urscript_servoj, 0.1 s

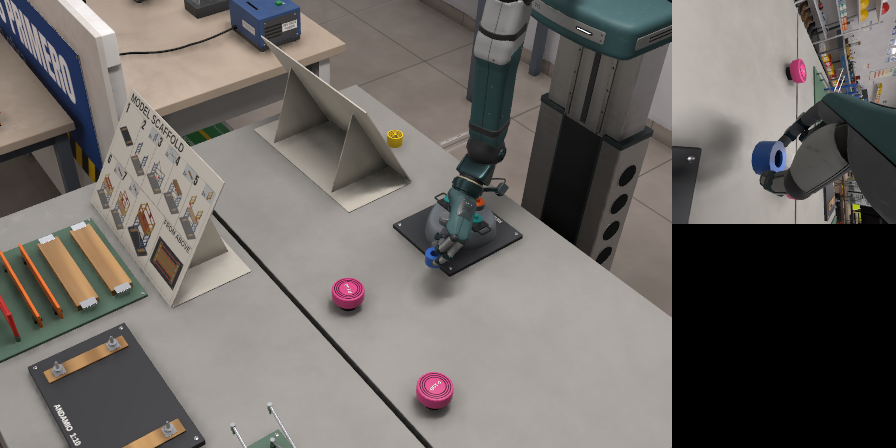R joints -19 79 104 -49 -42, 540 154 90, 39 -29 -87, 62 78 1, 21, tips 15 22 124, 16 71 125, 6 45 63. Torso joints 923. Base. Camera 1430 1074 1269, -43 -62 -66, -82 57 0
servoj([-0.3331, 1.3823, 1.8108, -0.8623, -0.7371])
rq_move(199)
set_thumb([0.015, 0.022, 0.124])
set_index([0.016, 0.071, 0.125])
set_middle([0.006, 0.045, 0.063])
set_torso([0.923])
set_base([0.000, 0.000, 0.0000])

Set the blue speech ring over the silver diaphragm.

servoj([-0.2887, 1.3502, 1.9734, -0.9901, -0.7399])
rq_move(240)
set_thumb([0.016, 0.036, 0.121])
set_index([0.017, 0.059, 0.122])
set_base([0.000, 0.000, 0.0006])
